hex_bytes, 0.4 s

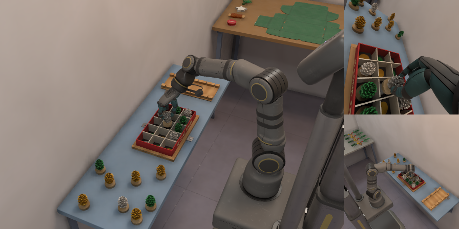R -20 880 1020, 0 100 0, -93 0 -37, 13, tips 13 21 104, 13 56 105, 6 38 52. Base. Camera 966, 0 65 76, 100 0 0

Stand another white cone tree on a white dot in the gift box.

7FC80D94F800800800FFF80F7F47FC7FD80E803800800800800800800
